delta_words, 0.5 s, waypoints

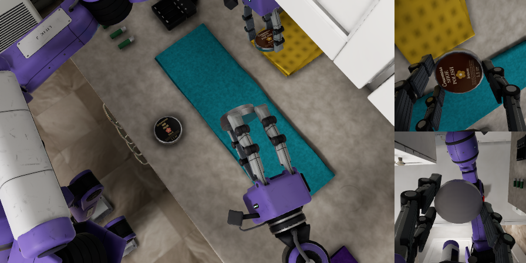R 86 669 197, -38 0 92, -24 97 -10, 66. L 185 870 497, 24 92 -32, 46 -39 -80, 68. Camera 986, 0 96 27, 100 -1 0

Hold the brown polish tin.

R near 1 tipaway 0 close 12 L right 34 down 67 away 41 tipaway 22 ccw 1 tipleft 5 close 15
